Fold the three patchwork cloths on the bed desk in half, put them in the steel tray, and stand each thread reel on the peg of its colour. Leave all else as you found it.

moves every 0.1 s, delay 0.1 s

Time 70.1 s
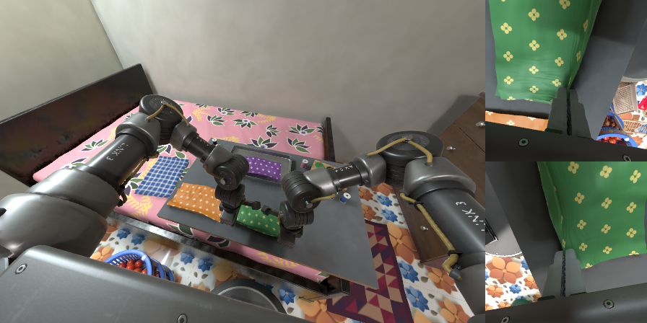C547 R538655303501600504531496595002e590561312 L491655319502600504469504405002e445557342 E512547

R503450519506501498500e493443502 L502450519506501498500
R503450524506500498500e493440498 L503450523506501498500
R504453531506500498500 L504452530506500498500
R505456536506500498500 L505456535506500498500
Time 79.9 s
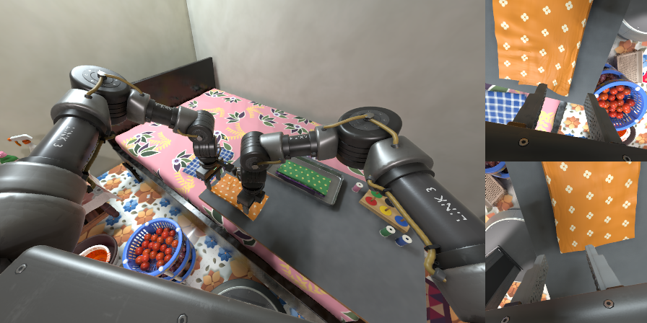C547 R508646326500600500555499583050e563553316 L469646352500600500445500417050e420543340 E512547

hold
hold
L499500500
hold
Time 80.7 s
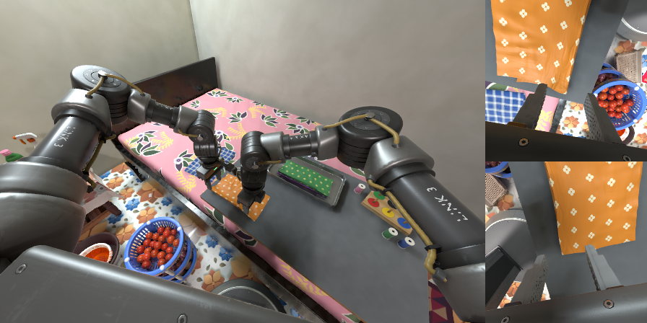C547 R508646326500600501555500583050e563554316 L469646352500600500445500417050e420544340 E512547

R503528497 L501528502
R503533497499501500500 L502533503
R503532497 L502532502
R501525498 L501525501
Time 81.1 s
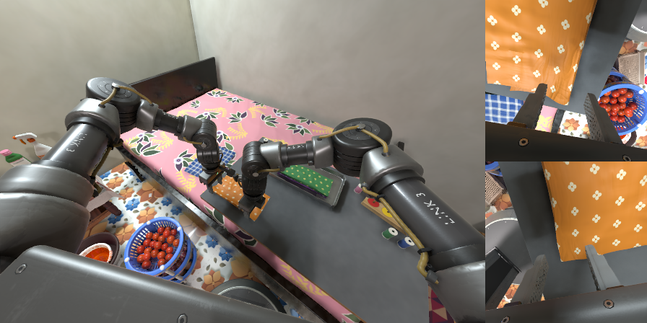C547 R510658325500600500556500583050e563563316 L470658353500600500445500417050e423553341 E512547

R500516499 L500516499
R499509498500500500492 L499509498500500500493
R499504498 L499504499
R498503497500500501484 L499503498500500500480
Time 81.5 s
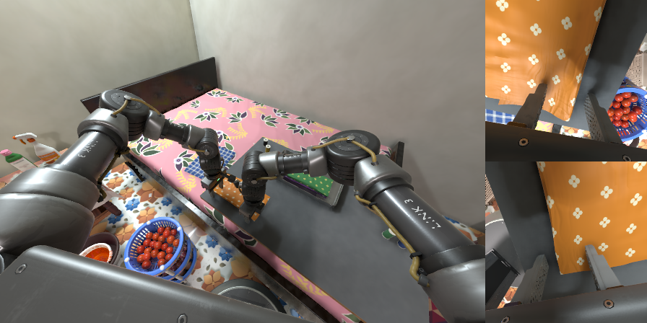C547 R510664325500600500556500583042e562567315 L470664353500600500445500417050e423557341 E512547

R498503497 L498503497
R498503497499500500487 L497503496499500500490
R497503496 L497503496499500500490
R497503496499500500491 L497503496499500501490
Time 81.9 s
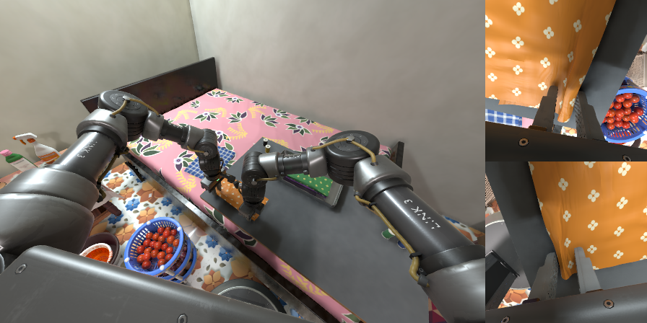C547 R509664324501600501556499583018e561567315 L469664353501600501445501417021e422557341 E512547

R498503496 L497503496499500501490
R500503497499500501495 L497503496499500501493
L497503496499500501494
R500503498
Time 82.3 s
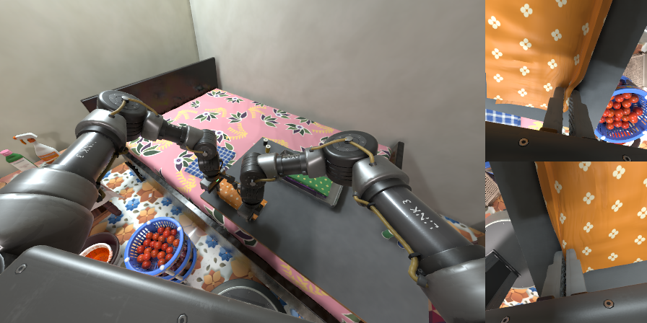C547 R508664323500600500556500583002e561567315 L469664352500600501445501417008e422557341 E512547

hold
hold
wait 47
R502497499500500499500 L499497499499501500500
R504490500501501499500 L501491499500502499500
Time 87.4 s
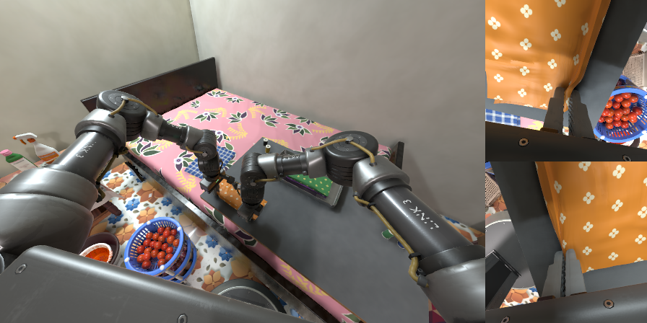C547 R508664323500600501556499583002e561567315 L469663352500600501444501417007e422556341 E512547

R506480502502502498500e504483502 L504481501502502498500
R507474503503502498500e501476503 L506474503503502498500
R506476503503502498500e501479502 L506475503503502498495
R505483502502501498500 L504482502502501499500
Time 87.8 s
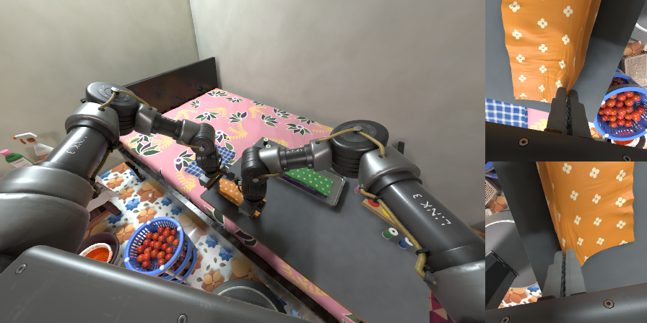C547 R511654324503600505558494581002e563559316 L471654353503600505442506419003e419550341 E512547

R503492501 L502492502501500499500
R501498500 L501498501
hold
hold
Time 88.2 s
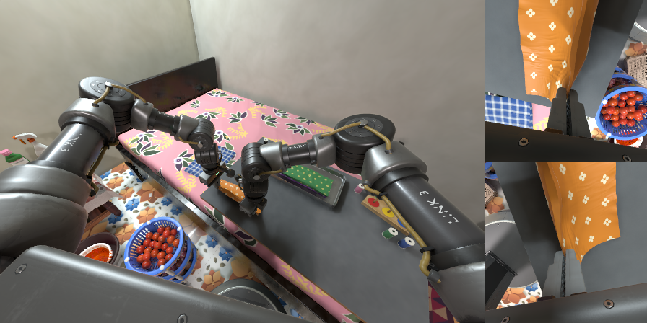C547 R511652324504600505558493581002e563557316 L472652353504600505442507419002e419549340 E512547

hold
hold
R503493504502500498500 L503494504502500499500
R508485509504500497500e497479500 L507485508505500497500e499497499
R514473516507499495500e498464499 L513473514507499496500e497485499
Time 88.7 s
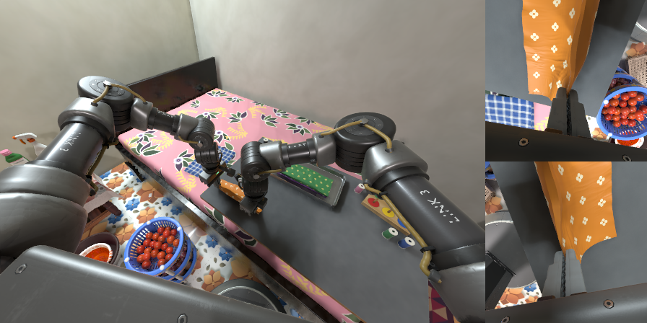C547 R513649326506599508558490581002e562553316 L473650354506599508442510419002e418548340 E512547

R520465522508498494500e501460498 L518464519509498494500e499478498
R524459527508498494500e505458496 L522458524509498494500
R527458530508498494500e507453493 L524458526508497495500
R527458531507497495500e509457492 L525459528507497495500
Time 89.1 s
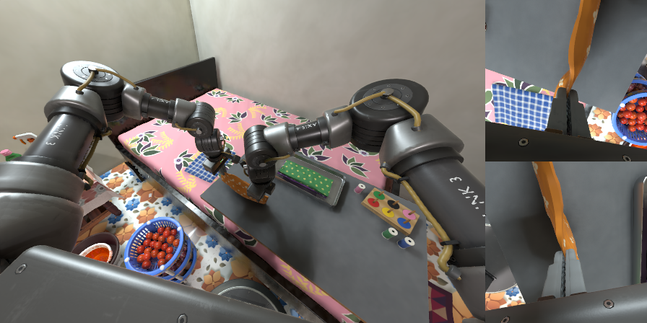C547 R522633337513597520554476580002e564535315 L481633364513597520446524419002e419538339 E512547

R527459532507497495500e513463491 L525460529507497495500
R529466534507497495500e515473492 L526465530507498496500
R531474536507497495500 L529473531508497496500
R535483540508497495500 L532482535509497495500
